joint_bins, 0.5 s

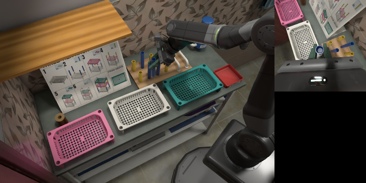R joints 6 27 87 40 48 101, 590 -2 236, 43 43 -79, 75 -66 5, 19. Torso joints 461. Camera 189 515 1000, 38 -40 -83, -74 -67 -2

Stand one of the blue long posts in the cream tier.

83 141 126 136 99 141 1 128
